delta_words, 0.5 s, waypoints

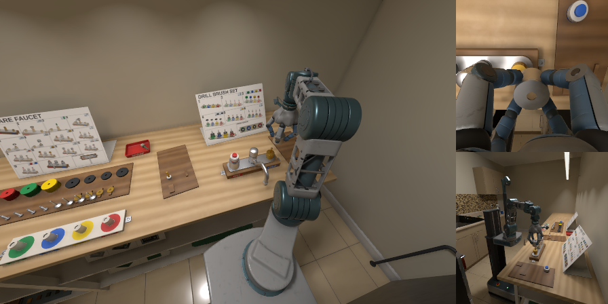R 251 504 575, 0 100 1, 88 0 -47, 43, tips 0 -32 156, 31 0 157, 0 31 157, -32 0 157. Base. Head -16 47. Camera 683, 0 73 68, 100 0 0

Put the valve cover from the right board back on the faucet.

R left 28 down 49 near 17 tipaway 0 close 15t500525488i463500479m500461477r538500479 B500500500 E501500
